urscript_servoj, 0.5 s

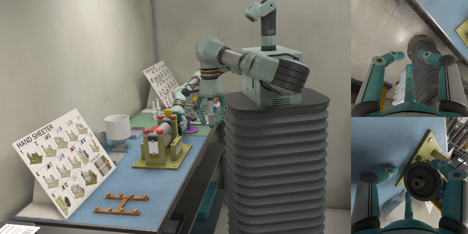R joints 56 72 -82 116 -82 35 122, 428 -211 48, 27 73 -63, 22 59 78, 86, tips 0 -36 146, 52 27 147, -52 27 147. L joints 132 74 -109 125 -112 125 -34, 338 362 269, 0 -1 -100, 75 -66 1, 33, tips 0 30 147, 18 -11 147, -18 -11 147. Torso joints 386. Base. Camera 554 1631 669, -7 -96 -28, -99 10 -7
servoj([0.9832, 1.2584, -1.4230, 2.0309, -1.4245, 0.6140, 2.1367]) # right
rq_move(100) # right
set_thumb([0.000, -0.036, 0.146]) # right
set_index([0.052, 0.027, 0.147]) # right
set_middle([-0.052, 0.027, 0.147]) # right
servoj([2.3095, 1.2840, -1.9017, 2.1829, -1.9562, 2.1878, -0.5882]) # left
rq_move(197) # left
set_thumb([0.000, 0.030, 0.147]) # left
set_index([0.018, -0.011, 0.147]) # left
set_middle([-0.018, -0.011, 0.147]) # left
set_torso([0.386])
set_base([0.000, 0.000, 0.0000])

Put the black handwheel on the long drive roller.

servoj([0.9940, 1.2258, -1.4313, 2.0343, -1.4707, 0.6032, 2.1900]) # right
rq_move(127) # right
set_index([0.041, 0.025, 0.147]) # right
set_middle([-0.040, 0.026, 0.147]) # right
set_index([0.019, -0.011, 0.147]) # left
set_middle([-0.019, -0.010, 0.147]) # left
set_base([0.000, 0.000, 0.0003])
